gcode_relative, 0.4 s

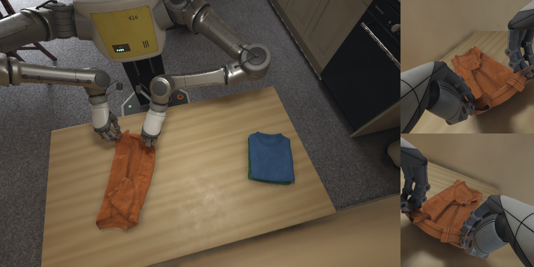R 468 -126 91, 11 17 -98, 96 -29 6, 1, tips 18 45 132, 25 62 135, 6 62 135, -11 57 132. L 515 -3 88, -3 -19 -98, -91 40 -5, 0, tips 18 -46 132, 25 -62 135, 6 -62 135, -11 -59 131. Base. Camera 926 111 871, -44 11 -89, 23 97 0

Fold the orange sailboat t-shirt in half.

T1 G91 G1 X26.7 Y-9.2 Z28.0 A0.4 B0.3 C0.0 S0.0
T2 G91 G1 X26.7 Y-10.3 Z28.0 A0.2 B0.6 C0.0 S0.0
T2 M100 (thumb) 0.9 -0.9 -0.5
T2 M100 (index) -0.5 1.1 -0.6
T2 M100 (middle) 0.1 1.7 -0.2
T2 M100 (ring) 0.0 1.5 0.0
